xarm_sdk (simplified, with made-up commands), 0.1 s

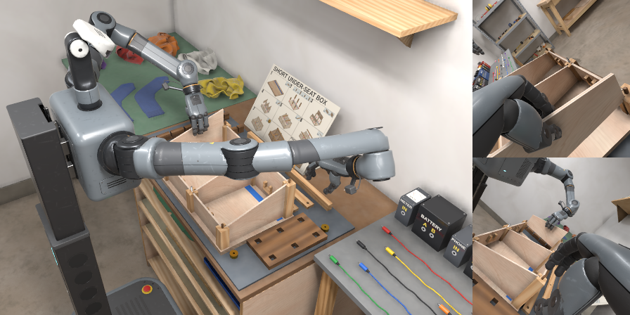R 545 -447 301, -5 31 -95, -17 93 31, 46, tips 17 16 123, 26 78 125, 6 78 125, -13 40 66. L 431 102 198, 1 -5 -100, 17 98 -5, 0, tips 17 -38 123, 24 -56 125, 6 -54 124, -13 -50 120. Base. Camera -204 -1165 1196, 42 66 -62, 84 -54 1
right.set_servo_cartesian([545.4, -447.2, 300.6, 161.7, 0.6, -170.0])
right.set_gripper_position(406)
right.move_thumb(17.2, 15.7, 123.3)
right.move_index(26.4, 77.8, 124.9)
right.move_middle(5.6, 78.1, 124.8)
right.move_ring(-13.1, 40.3, 66.5)
left.set_servo_cartesian([430.8, 101.6, 197.8, -177.1, 0.9, 170.2])
left.set_gripper_position(0)
left.move_thumb(17.0, -38.2, 122.9)
left.move_index(24.3, -55.8, 124.9)
left.move_middle(5.6, -53.6, 124.3)
left.move_ring(-12.8, -50.1, 120.4)
base.move(0.0, 0.0, 0.0)

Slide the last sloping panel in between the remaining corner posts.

right.set_gripper_position(405)
right.move_thumb(17.1, 15.9, 123.3)
right.move_index(26.6, 77.8, 124.9)
right.move_middle(5.6, 77.6, 124.8)
right.move_ring(-13.2, 40.3, 66.6)
left.set_servo_cartesian([431.0, 101.6, 190.7, -177.1, 1.0, 170.2])
left.move_thumb(20.2, -66.6, 109.7)
left.move_index(22.3, -36.0, 115.9)
left.move_middle(5.6, -48.4, 122.1)
left.move_ring(-12.8, -44.0, 117.4)
